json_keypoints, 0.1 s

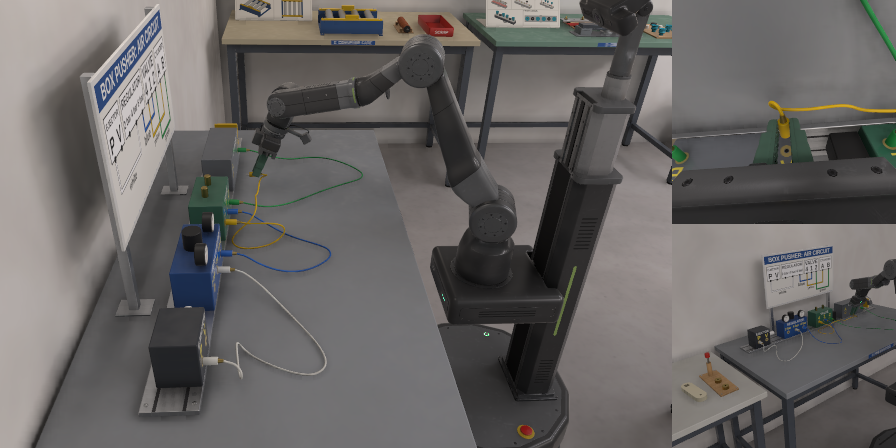R 670 -199 62, 39 1 -92, -2 100 0, 12. Base. Camera 559 1241 791, -7 -84 -53, -100 6 3
{"arm": {"points": [622.3, -200.5, 172.2, 670.0, -215.5, 61.9, 669.3, -183.1, 61.9]}, "base": [0.0, 0.0, 0.000]}

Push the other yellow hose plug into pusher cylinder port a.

{"arm": {"points": [631.1, -200.5, 169.4, 679.3, -209.9, 59.5, 679.1, -189.9, 59.5]}, "base": [0.1, 0.0, 0.000]}
